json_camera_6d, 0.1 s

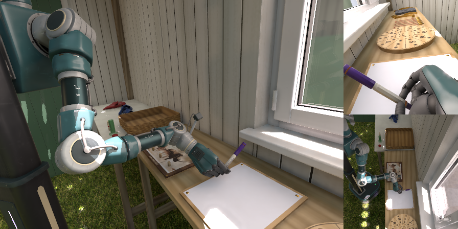R 191 191 595, 77 56 31, 21 24 -95, 0, tips 18 36 105, 19 56 107, 7 45 63, -10 42 56, -22 42 51. Base. Camera 422, -9 -95 -30
{"arm": {"position": [0.191, 0.191, 0.595], "rotation": [0.605, -0.794, -0.066, 0.210, 0.239, -0.948], "gripper": 0.000, "thumb": [0.018, 0.036, 0.105], "index": [0.019, 0.056, 0.107], "middle": [0.007, 0.045, 0.063], "ring": [-0.010, 0.042, 0.056], "little": [-0.022, 0.042, 0.051]}, "base": [0.000, 0.000, 0.000]}

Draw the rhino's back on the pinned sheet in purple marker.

{"arm": {"position": [0.191, 0.196, 0.595], "rotation": [0.606, -0.793, -0.065, 0.210, 0.238, -0.948], "gripper": 0.000, "thumb": [0.020, 0.050, 0.098], "index": [0.021, 0.044, 0.099], "middle": [0.007, 0.045, 0.063], "ring": [-0.010, 0.042, 0.056], "little": [-0.022, 0.042, 0.051]}, "base": [0.000, 0.000, 0.000]}
